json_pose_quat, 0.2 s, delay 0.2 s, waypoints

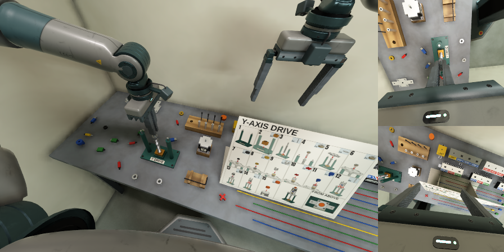R 498 -200 1129, 0 0 -100, 0 -100 0, 128. L 436 194 979, 0 0 -100, -99 12 0, 9. Base. Head 9 50. Camera 131 11 1397, 63 10 -77, 15 -99 0
{"right": {"position": [0.498, -0.200, 1.129], "rotation": [0.000, -1.000, 0.000, 0.001], "gripper": 0.128}, "left": {"position": [0.436, 0.194, 0.979], "rotation": [0.002, 0.662, -0.750, -0.002], "gripper": 0.009}, "base": [0.000, 0.000, 0.000], "head": [0.151, 0.872]}

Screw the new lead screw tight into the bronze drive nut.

{"left": {"rotation": [0.002, 0.541, -0.841, -0.002], "gripper": 0.000}, "head": [0.151, 0.870]}
